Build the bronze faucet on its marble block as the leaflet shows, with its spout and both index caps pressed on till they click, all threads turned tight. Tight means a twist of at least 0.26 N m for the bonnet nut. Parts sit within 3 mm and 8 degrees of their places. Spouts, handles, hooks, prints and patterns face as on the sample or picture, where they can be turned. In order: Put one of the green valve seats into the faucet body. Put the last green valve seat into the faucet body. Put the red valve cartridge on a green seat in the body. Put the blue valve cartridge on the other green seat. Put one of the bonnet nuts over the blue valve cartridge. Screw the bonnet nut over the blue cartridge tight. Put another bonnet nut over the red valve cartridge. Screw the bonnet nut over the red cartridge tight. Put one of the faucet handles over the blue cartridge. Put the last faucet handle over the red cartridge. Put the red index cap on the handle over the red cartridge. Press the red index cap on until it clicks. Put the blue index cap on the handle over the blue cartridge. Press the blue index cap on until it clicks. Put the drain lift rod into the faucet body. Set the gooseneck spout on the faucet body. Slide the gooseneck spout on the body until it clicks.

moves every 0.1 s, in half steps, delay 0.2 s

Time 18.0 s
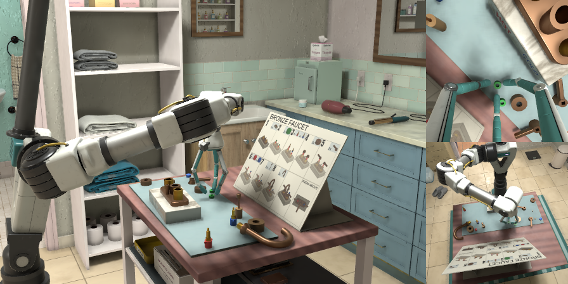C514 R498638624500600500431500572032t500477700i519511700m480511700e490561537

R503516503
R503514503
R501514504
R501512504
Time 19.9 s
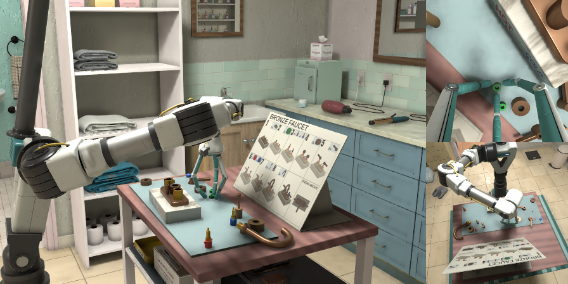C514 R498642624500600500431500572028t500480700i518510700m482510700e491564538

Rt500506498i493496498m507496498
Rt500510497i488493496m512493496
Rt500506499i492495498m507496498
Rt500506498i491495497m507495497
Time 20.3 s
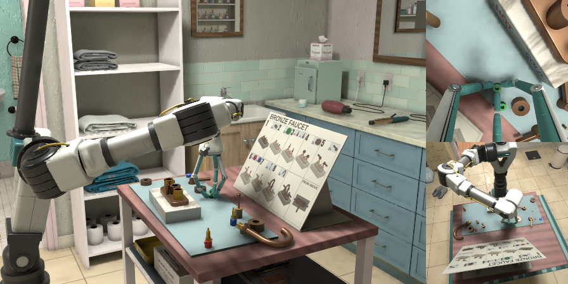C514 R498642624500600500431500572018t500485699i513508699m487508699e491564538

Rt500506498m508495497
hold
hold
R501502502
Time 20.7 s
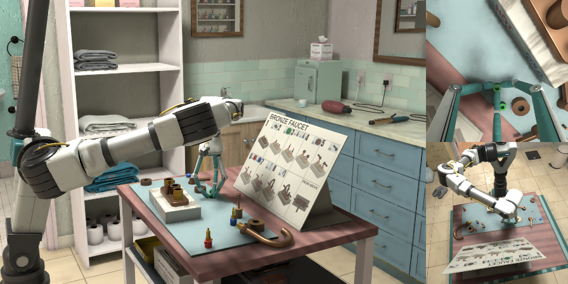C514 R498642624500600500431500572015t500487699i512507699m488507699e491564538

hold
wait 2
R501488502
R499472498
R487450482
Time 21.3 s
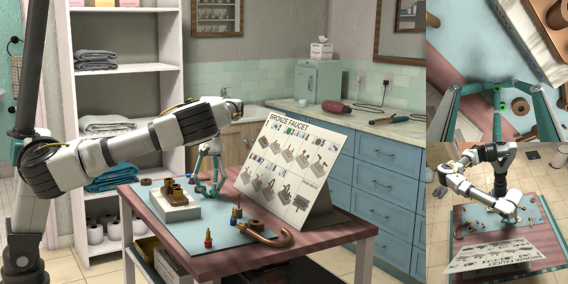C514 R498642624500600500431500572015t500487699i512507699m488507699e491564538

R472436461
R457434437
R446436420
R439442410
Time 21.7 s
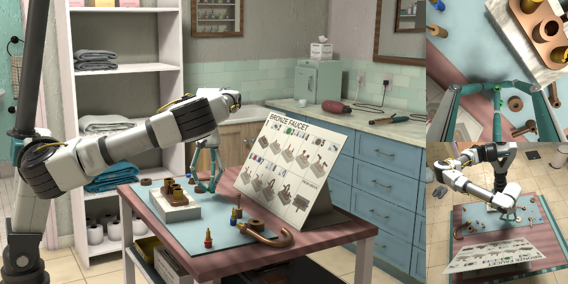C514 R496634621500600500431500572015t500487699i512507699m488507699e490560534

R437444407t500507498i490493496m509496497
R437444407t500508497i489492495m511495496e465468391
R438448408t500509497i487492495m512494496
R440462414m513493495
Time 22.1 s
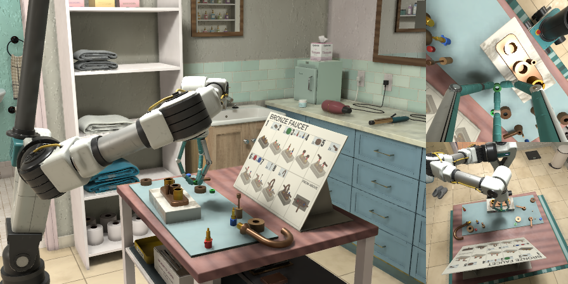C514 R485622605501600501431500572015t500487699i512507699m488507699e487555519

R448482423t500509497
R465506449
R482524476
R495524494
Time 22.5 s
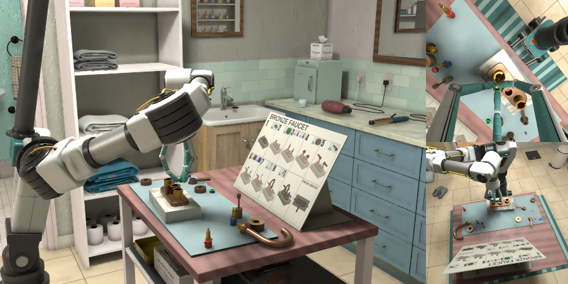C514 R475616591501600501431500572015t500487699i512507699m488507699e482553505

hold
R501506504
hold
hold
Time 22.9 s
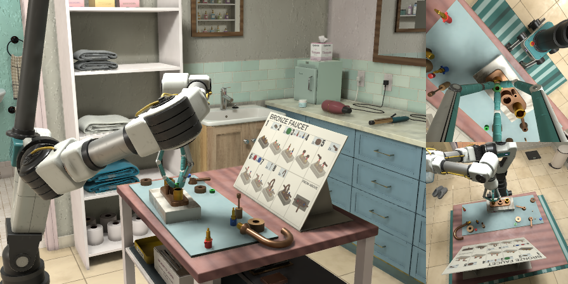C514 R473619588500600500431500572014t500487699i512507699m488507699e481555501

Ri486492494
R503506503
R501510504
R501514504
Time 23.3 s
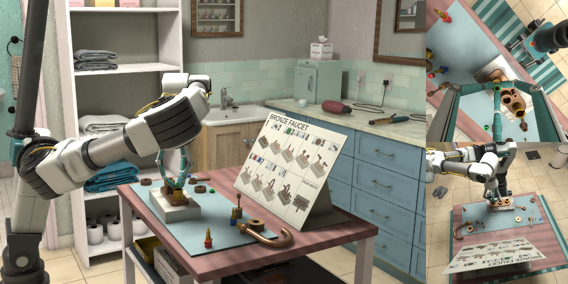C514 R473619588500600500431500572014t500487699i512507699m488507699e481555502

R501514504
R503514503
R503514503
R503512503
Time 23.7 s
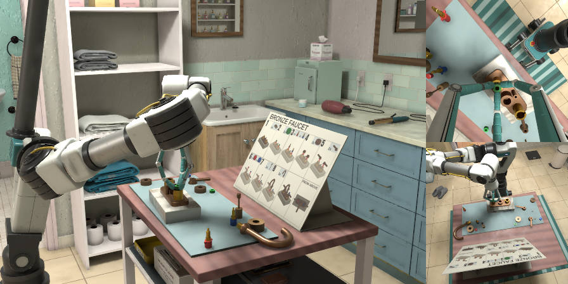C514 R473621588500600500431500572014t500487699i512507699m488507699e482555502

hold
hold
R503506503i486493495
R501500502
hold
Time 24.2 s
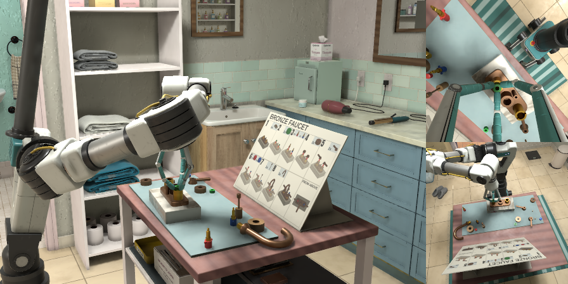C514 R473621588500600500431500572014t500487698i512507698m488507698e482556502

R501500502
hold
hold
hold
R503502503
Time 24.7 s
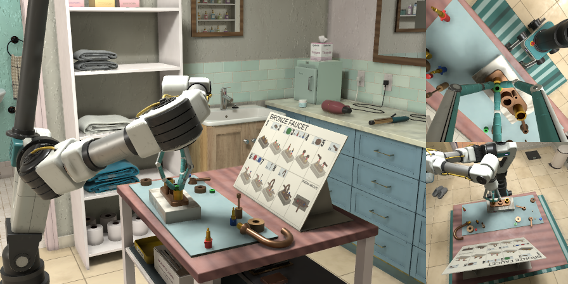C514 R473621588500600500431500572014t500487698i512507699m488507699e482556502

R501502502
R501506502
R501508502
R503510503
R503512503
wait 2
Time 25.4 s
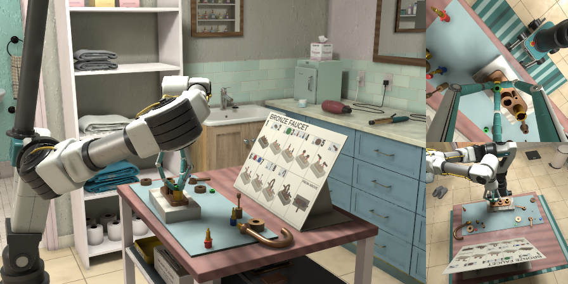C514 R473621588500600500431500572014t500487698i512507699m488507699e482556501

R503508503t500507498i490495497m509495497
R503506503t500502499i497498499m503498499
Rt500499500i501500500m499500500
Rt500499500i501501500m499501500
Rt500498500i502501500m498501500
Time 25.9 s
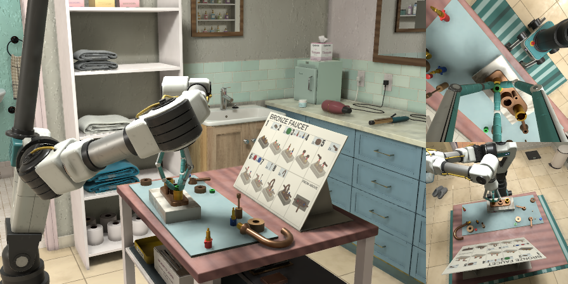C514 R473621588500600500431500572015t500487699i512507698m488507698e482556501

Rt500498500i502501500m498502500
R501504502t500498500i503501501
Rm498502501
Ri501500500
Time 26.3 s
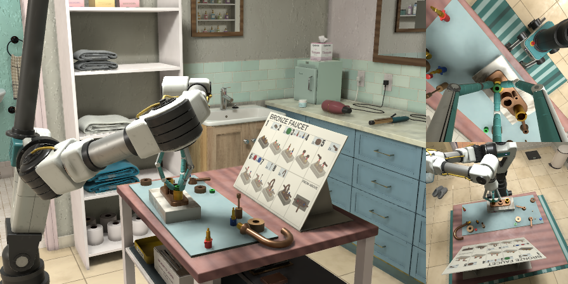C514 R473621588500600500431500572019t500484699i514508698m487508698e482556501

Rm498502502
Rm498501501
Rm497501501
hold
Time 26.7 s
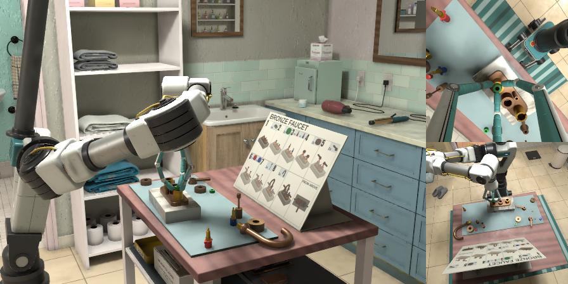C514 R473621587500600500431500572021t500483699i515509699m486509698e482556501

Rm497502501
R503496503t500496500i503502500m494503501
R504484505i503502501m492504502e484480485
R508472519500496500500t500496501i503502501m493503502e488476495
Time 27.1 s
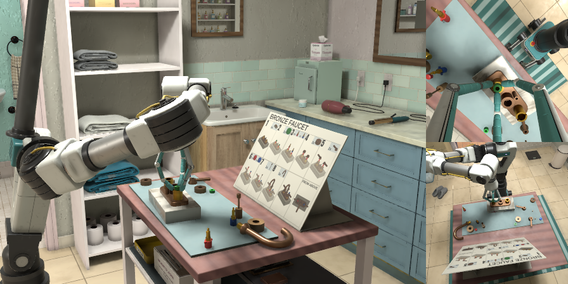C514 R473621587500600500431500572022t500483699i515509698m486509698e482556501

R521468543500490500500m499500501
R534482571500480500500
R548508593500474500500t500499500m502499499
R552528605500470500500
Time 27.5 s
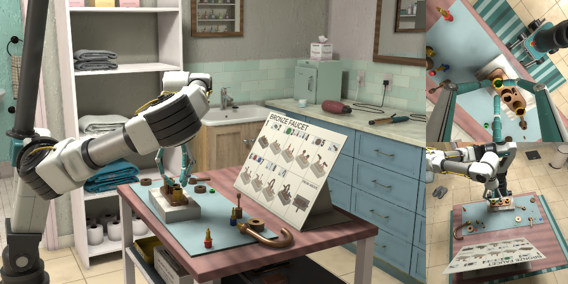C514 R474617590500600500429500571033t500478700i519511699m478512700e482553503

R556540610500468500500
R555544611502466499500
R556544610500466497500
R556544610500466497500e510510589
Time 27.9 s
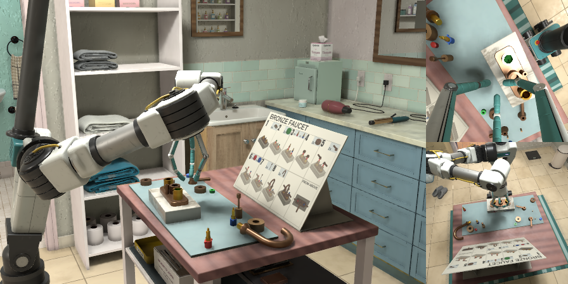C514 R482620605499600500419500558032t500477700i519511699m480511699e486554519

R555544611502466499500e504512585
R552550605502470499500
R548556593502474499500
R535558570502480499500
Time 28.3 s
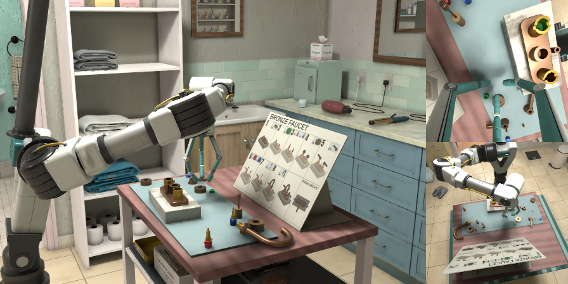C514 R490626621500600499410500543032t500477700i519511699m480511699e489558537

R523552543
R511538519
hold
R501512504
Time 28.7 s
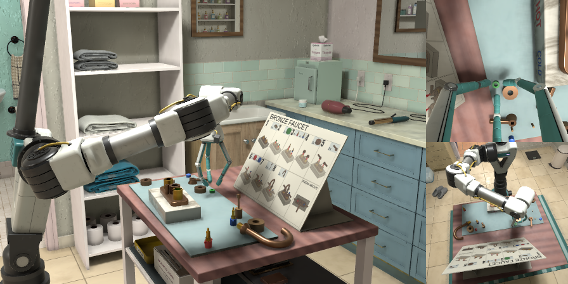C514 R498635636500600500404500529032t500477700i519511699m480511699e490564550

R501506504
hold
hold
R501510504
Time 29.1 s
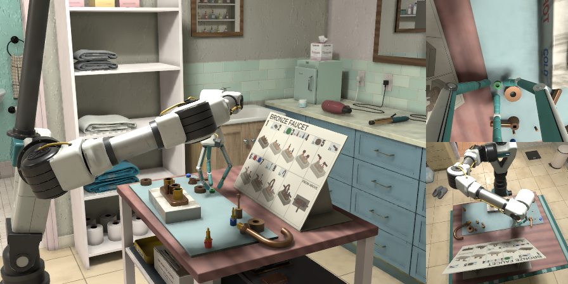C514 R499638637500600500404500528032t500477700i519511699m480511699e490565550

R501518504
R501524502
R501524502
hold
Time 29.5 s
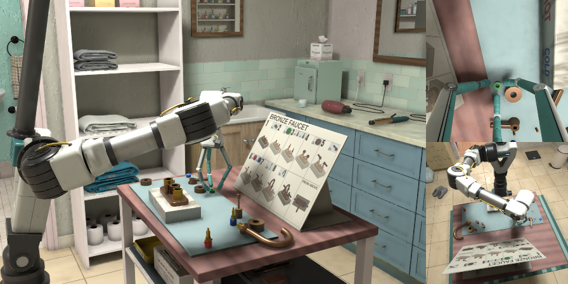C514 R498639637500600500404500528032t500477700i519511699m480511699e490566550

hold
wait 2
Rt500505500i496498500m504498500
hold
Rt500505500i496498500m504498500
